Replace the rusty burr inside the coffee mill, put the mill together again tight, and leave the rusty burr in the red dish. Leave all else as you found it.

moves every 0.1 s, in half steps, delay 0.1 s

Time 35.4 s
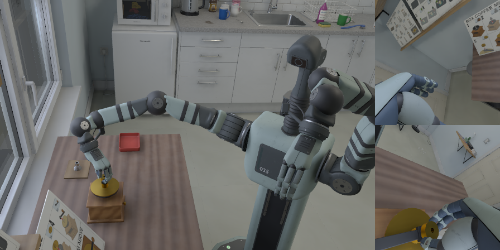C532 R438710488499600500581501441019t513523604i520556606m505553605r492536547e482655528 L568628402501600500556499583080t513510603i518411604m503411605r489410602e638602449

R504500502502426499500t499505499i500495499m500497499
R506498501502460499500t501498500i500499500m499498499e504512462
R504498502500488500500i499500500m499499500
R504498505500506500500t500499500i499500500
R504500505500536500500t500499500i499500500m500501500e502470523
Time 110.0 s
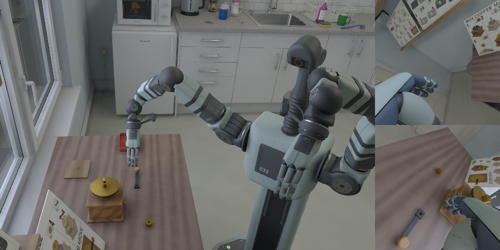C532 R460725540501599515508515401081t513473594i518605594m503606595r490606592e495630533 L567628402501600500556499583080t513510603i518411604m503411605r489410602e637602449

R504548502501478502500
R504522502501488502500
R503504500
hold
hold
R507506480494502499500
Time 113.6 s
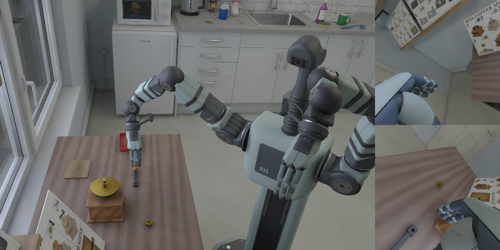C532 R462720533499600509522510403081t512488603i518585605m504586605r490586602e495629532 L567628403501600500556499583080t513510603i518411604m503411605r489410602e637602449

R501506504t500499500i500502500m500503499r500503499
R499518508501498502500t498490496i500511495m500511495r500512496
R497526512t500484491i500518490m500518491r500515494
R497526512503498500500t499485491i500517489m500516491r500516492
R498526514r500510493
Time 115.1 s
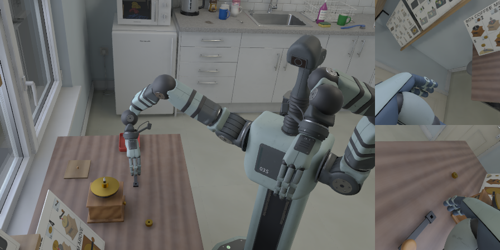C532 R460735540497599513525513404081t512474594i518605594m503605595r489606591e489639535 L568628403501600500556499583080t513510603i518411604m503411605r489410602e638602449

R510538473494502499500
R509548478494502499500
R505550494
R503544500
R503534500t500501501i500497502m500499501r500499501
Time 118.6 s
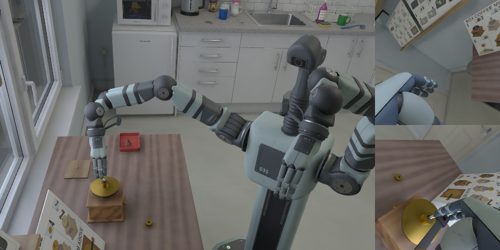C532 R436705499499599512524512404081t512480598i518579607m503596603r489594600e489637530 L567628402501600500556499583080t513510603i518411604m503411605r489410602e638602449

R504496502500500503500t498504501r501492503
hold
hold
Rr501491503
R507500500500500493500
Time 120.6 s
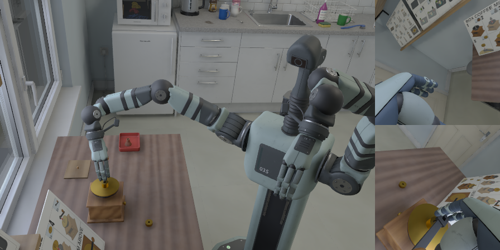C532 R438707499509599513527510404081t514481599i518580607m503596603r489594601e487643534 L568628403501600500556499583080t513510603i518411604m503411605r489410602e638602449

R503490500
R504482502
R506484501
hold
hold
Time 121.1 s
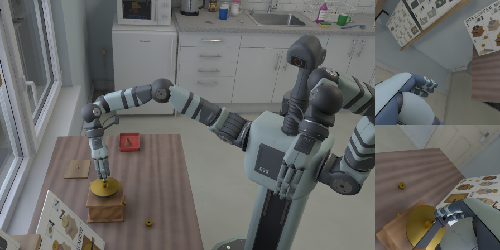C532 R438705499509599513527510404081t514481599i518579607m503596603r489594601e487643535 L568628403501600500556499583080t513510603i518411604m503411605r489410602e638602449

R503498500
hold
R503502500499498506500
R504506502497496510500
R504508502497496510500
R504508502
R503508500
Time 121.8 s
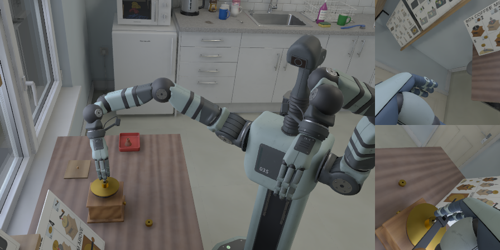C532 R438707499504599511529510405081t514481599i518579607m503596603r489594601e488641533 L568628402501600500556499583080t513510603i518411604m503411605r489410602e638602449

R503510500
R504510502
R506510501
R504508499
R503508500
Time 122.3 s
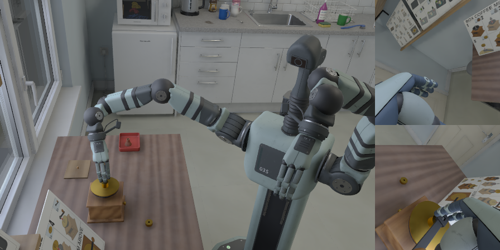C532 R438710499504599511529510405081t514481599i518579607m503596603r489594601e487641532 L567628403501600500556499583080t513510603i518411604m503411605r489410602e638602449

R503508500
R503498500
hold
hold
hold
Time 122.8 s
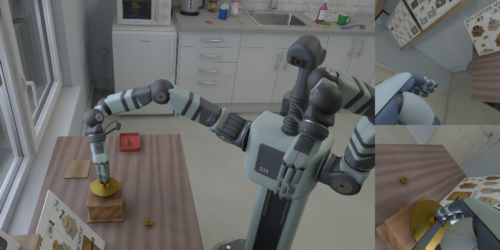C532 R438711499504599511529510405081t514481599i518579607m504596603r489594601e487642531 L567628403501600500556499583080t513510603i518411604m503411605r489410602e638602449

hold
hold
hold
R504496499
R504496499500502500500
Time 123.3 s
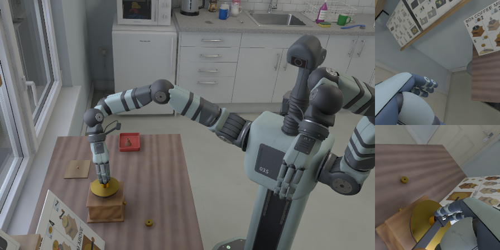C532 R438711499504599511529510405081t514481599i518579607m504596603r489594601e487642531 L568628403501600500556499583080t513510603i518411604m503411605r489410602e638602449

R504500499
R504506499
R503508500
R503510500
R503510500
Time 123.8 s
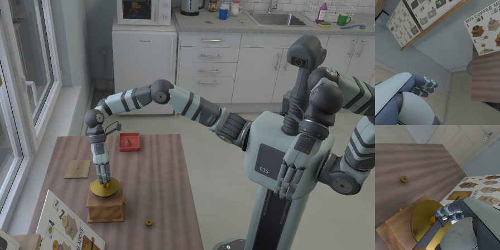C532 R438712499504599511528510405081t514481598i518579607m504596603r489594601e487642531 L568628403501600500556499583080t513510603i518411604m503411605r489410602e638602449

R503498500
hold
hold
hold
hold
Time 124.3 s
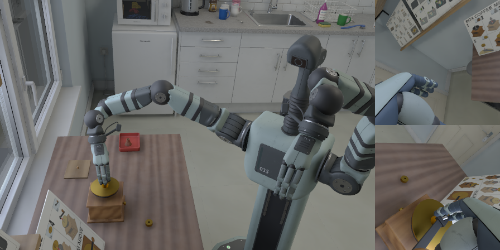C532 R438712499504599511528509405081t514481598i518579607m504596603r489594601e487642531 L568628403501600500556499583080t513510603i518411604m503411605r489410602e637602449

hold
R504498499500498500500t496504501m501491502r501491502
Rt497502501m500496501r500496501
Rt500499500m500501500r500501500
Ri500501500
Rt500500499m500501499r500501500
Rt499500499i500502500r500501499
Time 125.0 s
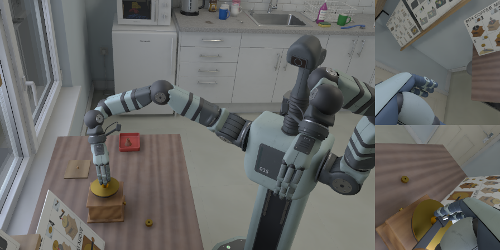C532 R438712499504599511529509405081t515479598i518579607m503598603r489595600e487642531 L568628403501600500556499583080t513510603i518411604m503411605r489410602e638602449

Rt499499498i500503499m501502498r500502498
Rt497495496i500508496m500505496r500506496
Rt498492493i500519491m500507494r500509494
R503494500i500522488m500507494r500509493
R504476502t500498498m500504497
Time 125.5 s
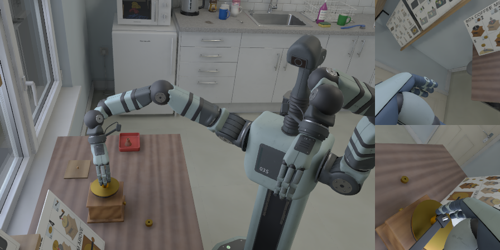C532 R438712499504599511529509405081t513473593i518587604m504602598r489601596e487642531 L568628402501600500556499583080t513510603i518411604m503411605r489410602e638602449

R504454502500498500500t500501502i500509495
R503440500t500503503
R503438500
R503448500i499500499
R503462500
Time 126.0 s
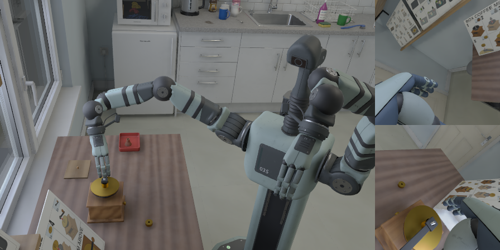C532 R438701499504599511530510405081t513473593i518605594m504606595r489607592e489640534 L568628403501600500556499583080t513510603i518411604m503411605r489410602e638602449

R503480500
hold
hold
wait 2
R506498501
hold
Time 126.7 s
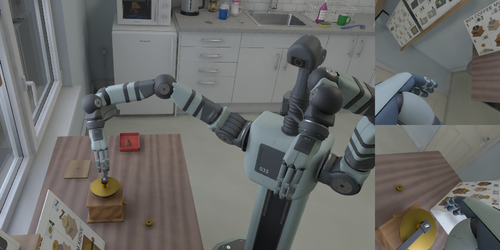C532 R438696499504599511530510405081t513473593i517605594m504606595r489607591e489639536 L568628403501600500556499583080t513510603i518411604m503411605r489410602e638602449

R506498501
hold
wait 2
Ri500500501m500499500
Rt500503503i501496504m500497501r500492504
Rt500509507i502490508m501492505r500465507
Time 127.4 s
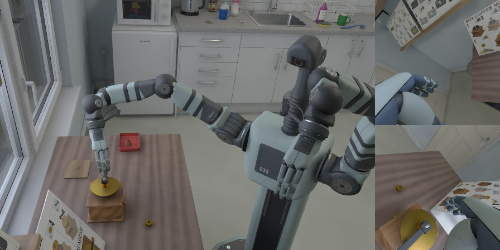C532 R438696499504599511530510405081t513473593i517605594m504606595r489606592e489638536 L568628403501600500556499583080t513510603i518411604m503411605r489410602e638602449

Rt500513508i502486509m501488508r501434486
Rt503513507i502488507m501487508r502439465
Rt500509504r498465461
Ri500497501r500491478
hold
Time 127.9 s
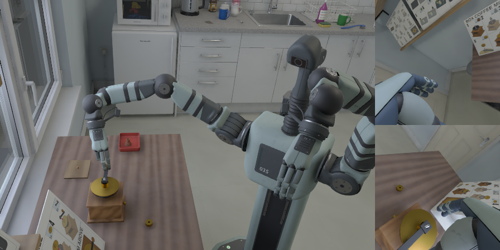C532 R438696499504599511530510405081t513489603i520590604m505591605r490534562e489638536 L568628403501600500556499583080t513510603i518411604m503411605r489410602e638602449

Rr501500495
R517500492t500503501i500494501m501496500
R540504477498498501500t500507501i500490501m501492500
R565504461495496504500t500509501i500488501m500490500
R584506452492496503500t500511500i500489500m500489500
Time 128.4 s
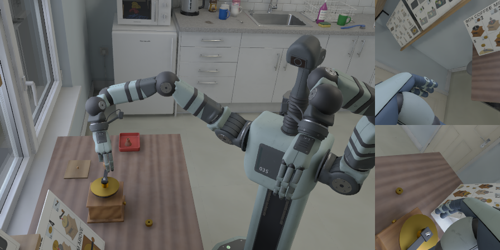C532 R443697496503599510531509405076t513494604i520581605m506584605r491534555e491634533 L567628403501600500556499583080t513510603i518411604m503411605r489410602e638602449

R591508449494496502500t500510500i500490500m500489500
R591510449494494502500t500511500i500490500m500489500
R589518448491494502500t500506500i500495500
R585528451490494503500t500506500i500496500m500495500
R579544455491494502500t500504500m500496500
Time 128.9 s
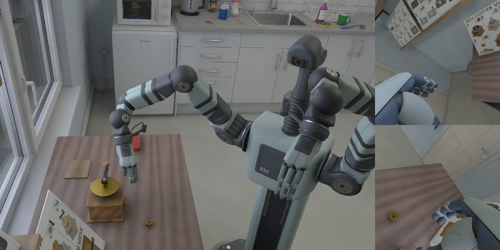C532 R467701481500600503535503406047t513508605i520567605m505569605r491534555e506619513 L568628402501600500556499583080t513510603i518411604m503411605r489410602e637602449

R570562460t499500500i500499500m500499500
R553578470t500504500i500497500m500498500
R536590481t500501500i500499500
R520596490498498501500t500502500i500499500
R509594498i500501500
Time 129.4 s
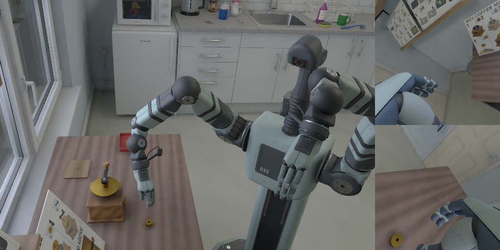C532 R481721473500600501537501407041t513512605i520565605m505566605r491534555e508622499 L568628402501600500556499583080t513510603i518411604m503411605r489410602e637602449

R504578502500500500500
R503556500
R503532500
hold
R503500500
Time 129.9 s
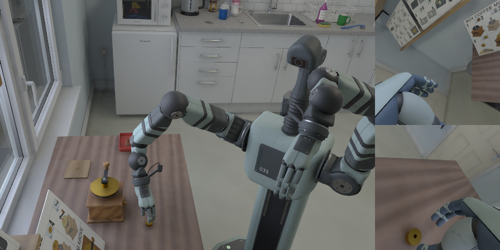C532 R481738472500600500537500407041t512512605i520565605m505566605r491534555e499634495 L567628403501600500556499583080t513510603i518411604m503411605r489410602e638602449

R503498500
hold
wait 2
R500498500
hold
hold
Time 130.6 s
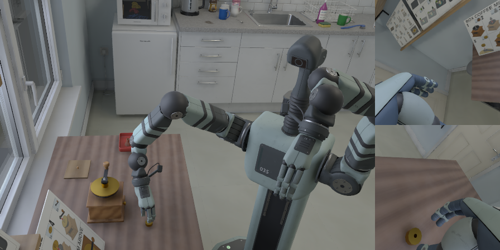C532 R481738472500600500537500407041t512512605i520565605m505566605r491534555e499635495 L568628403501600500556499583080t513510603i518411604m503411605r489410602e637602449

hold
R504524502t500501500i500499500
R507548502t500506500i500497500m500497500
R505554504t500501500i500499500m500499500
R504542502t500503500i500498500m500498500
R504524502t501509498i500495499m500496499r500501499
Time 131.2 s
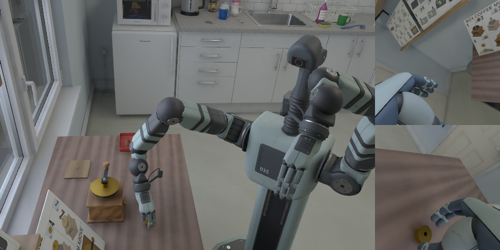C532 R481746473500600500537500407036t513516605i520564605m505564605r491534555e496641494 L568628402501600500556499583080t513510603i518411604m503411605r489410602e637602449

R503506500498498501500t500503500i500497500m500497500r500500501
Rt500504500i500495500m500495500r500500501
R503496500500498500500t500505501i500493501m500493501
Rt500506500i500493500m500490500
Rt500501500i500495500m500495500
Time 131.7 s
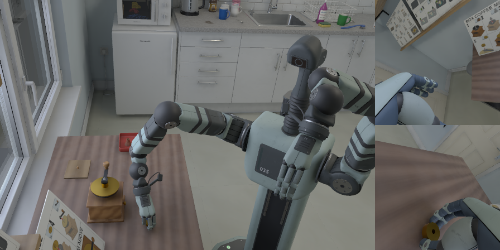C532 R481749473500600500538500408024t513521604i520558605m505558605r491534556e494643494 L568628403501600500556499583080t513510603i518411604m503411605r489410602e638602449

Rt500505499i500498499m500499499r500500499
Rt501513496i499496498m500497497r500500498
Rt502520494i499493498m500494497r500500497
Rt501518495e493492520
Ri499491498m499491497r500500498e487484545
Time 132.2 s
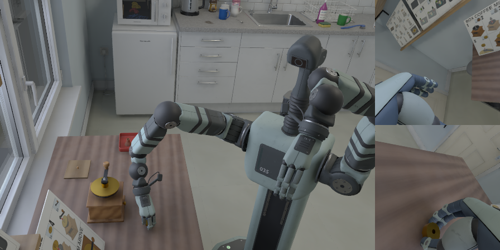C532 R481749473500600500539500408020t513523604i520555605m506556605r491534554e494643494 L568628403501600500556499583080t513510603i518411604m503411605r489410602e637602449

R503498500r500500498e483484558
Rr500500498e483488560
Re485490556
R503474500500496500500t502516495r500500498e500478540
R503444500500490500500e518460521
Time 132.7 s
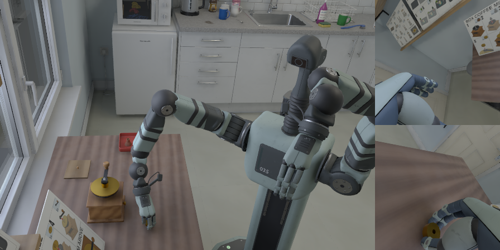C532 R481749473500600500539500408019t513524604i520555606m505556605r491534551e491640509 L568628403501600500556499583080t513510603i518411604m503411605r489410602e638602449

R503416500500484500500
R504400499500482500500m500492497r500501498
R502394499500480500500e546440508
R500392500500480500500
R488396504500478500500
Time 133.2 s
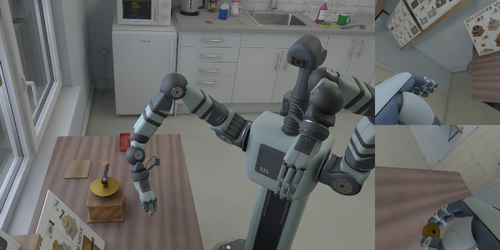C532 R481727473500600500551500414019t513524604i520555606m505556605r491535548e500625513 L568628402501600500556499583080t513510603i518411604m503411605r489410602e638602449

R476400508500476500500r500501499
R455414517500474500500
R435432524502474499500
R419456531502474499500
R409478536500476500500
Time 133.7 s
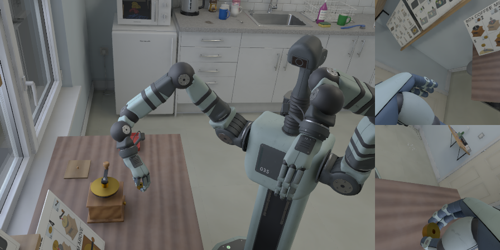C532 R472703476499600500569500428019t513524604i520555606m505556605r491536547e502621522 L568628403501600500556499583080t513510603i518411604m503411605r489410602e637602449

R405492537500480500500
R405496537500480500500
R409500536500480500500e448602507
R418506534501480502500e463588481
R448518521500484500500e476566468
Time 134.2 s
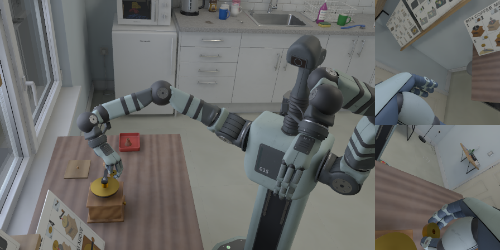C532 R446701485500600500582500443019t513524604i520555606m505556605r491536547e486645530 L567628403501600500556499583080t513510603i518411604m503411605r489410602e638602449

R480530510500488500500e486544475
R497524502
hold
hold
hold
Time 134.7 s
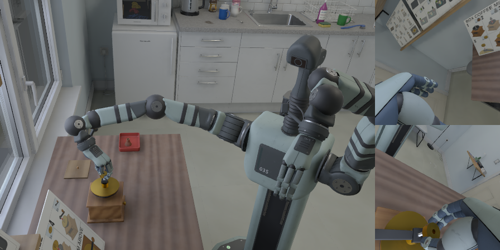C532 R438706489500600500587500451019t513524604i520555606m505556605r491536547e482655526 L568628402501600500556499583080t513510603i518411604m503411605r489410602e638602449

hold
hold
hold
R507498500
hold
hold
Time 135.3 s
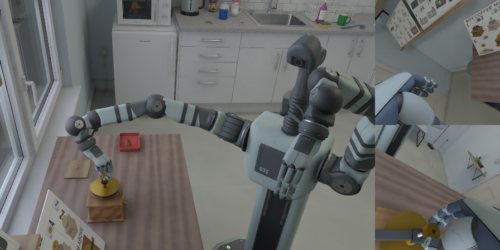C532 R438706488500600500587500451019t513524604i520555606m505556605r491536547e482655526 L568628403501600500556499583080t513510603i518411604m503411605r489410602e638602449

hold
R504498502
R504502505
R502506506499500498500
R504508505
R504508502
R506508501
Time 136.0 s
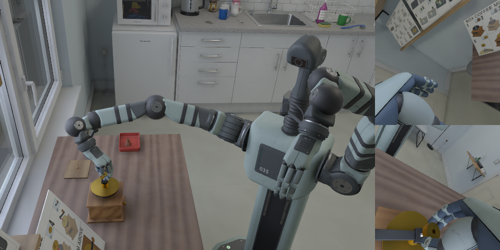C532 R438708489501600499587499451019t513524604i520555606m505556605r491536547e482656526 L568628403501600500556499583080t513510603i518411604m503411605r489410602e638602449

R506508501
R504508502
R503510500t500516495i498491497
R504506499
R503496500
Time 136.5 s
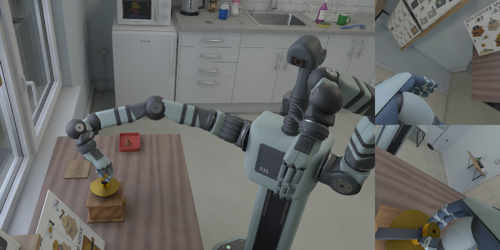C532 R438710489501600499587499451019t513524604i520555605m505556605r491536547e482656526 L568628403501600500556499583080t513510603i518411604m503411605r489410602e638602449

R503496500
hold
hold
hold
hold
R504500499500534500500
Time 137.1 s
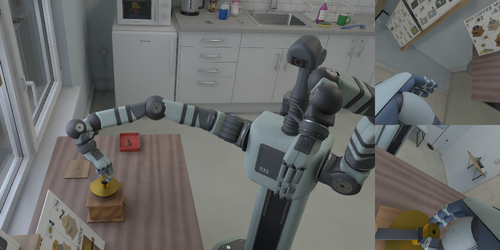C532 R439710489501600499587499451019t513523604i519555605m505556605r491536547e482656526 L568628403501600500556499583080t513510603i518411604m503411605r489410602e638602449

R504500499501570502500
R506502498500592503500
R506502498498600501500
R506502498500604500500
R504502499500604500500e554416519
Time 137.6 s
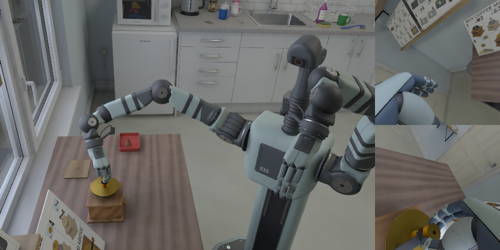C532 R439710489500600499543499410019t512522604i519553605m505555605r491536547e488641535 L568627403501600500556499583080t513510603i518411604m503411605r489410602e638602449

R504502499501604502500i499494498m501494498
R504502499501604502500e554430472
R504502499501604502500t504518494e552434426
R504500499501604502500
R503500498500604500500e547460422
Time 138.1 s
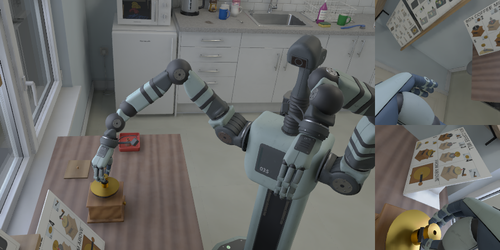C532 R439710489499600499450499413019t510523604i519554605m506556605r491536547e502621530 L568628403501600500556499583080t513510603i518411604m503411605r489410602e637602449

R503500498500602500500
R503500498501602502500t505516495i499492498m499491497
R503500498501604502500
R503500498501604502500
R502500496501604502500
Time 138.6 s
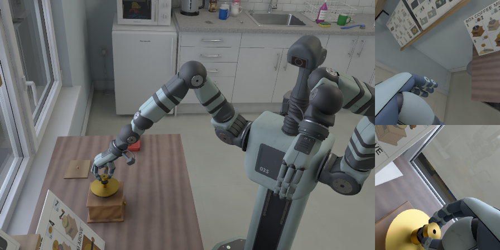C532 R439710488499600500400499491019t512524604i520555605m506557605r491536547e514614508 L568628403501600500556499583080t513510603i518411604m503411605r489410602e637602449

R500498497501602502500
R500498497500594500500t502512497i499493498m500494498
R503500498500566500500t501504499i500498499m500498499
R503500498500532500500t501500500i500501500m500501500
R503498498502506499500t501500500
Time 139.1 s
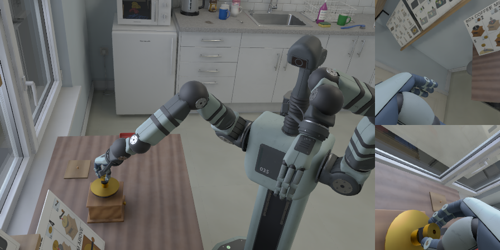C532 R438710488499600501426499567020t512523604i520555605m506557605r491536547e514623491 L568628402501600500556499583080t513510603i518411604m503411605r489410602e638602449

R504498499502486499500t501499500i500501500m500501500
R504500499499454498500t500499500i500501500
R503500500499422498500t500497500i500503500m500503500
R504498502500404500500t500495500i500506500m500505500r500499502
R504498502500398500500i500505500r500499504
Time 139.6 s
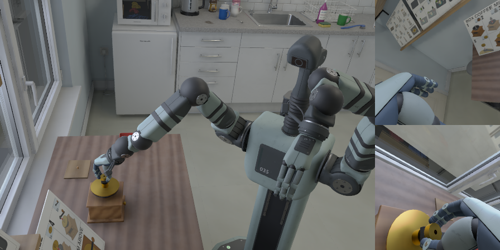C532 R438710488500600501410499544025t513521604i520557605m506560605r491536547e515619495 L568628402501600500556499583080t513510603i518411604m503411605r489410602e638602449

R504500502499398498500m500501500r500499504
R501500502499398498500r500499505
R501500502499398498500r500499504
R501498502499396498500r500500504
R501498502499396498500r500500502
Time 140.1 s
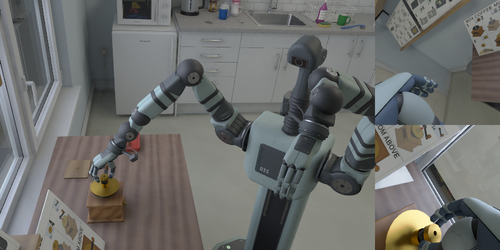C532 R439710488499600500412499453033t513517604i520562605m506563605r492534553e510615518 L568628403501600500556499583080t513510603i518411604m503411605r489410602e638602449

R502498503500396500500
R504498502500396500500
R503498500499396498500
R503498500499396498500
R503500500499398498500
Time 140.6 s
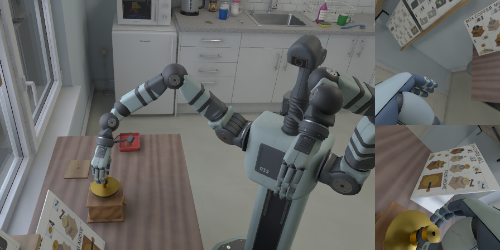C532 R439710488500600499488499401033t513517604i520562605m506562605r492534555e496628531 L568628403501600500556499583080t513510603i518411604m503411605r489410602e638602449

R503500500499404498500
R502498503500412500500e456600498
R502496506500412500500e470580480
R505494504500404500500t500500501m500499500
R508494501500402497500t500503500i500496500m500496500
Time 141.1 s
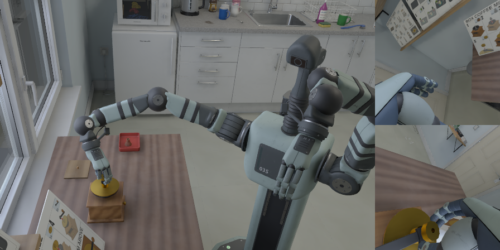C532 R438710489500600499570500428033t513516604i520562605m506562605r492534555e483652532 L567628403501600500556499583080t513510603i518411604m503411605r489410602e638602449

R507496500502406499500t500506500i500493500m500493500e493550415
R506498498499432498500t500510500i500490500m500490500
R508496497499468498500t500505500i500495500m500494500e502512466
Rt499500500i499498500m500499500e502500489
Rt500507498i499496499m499498498r500500499
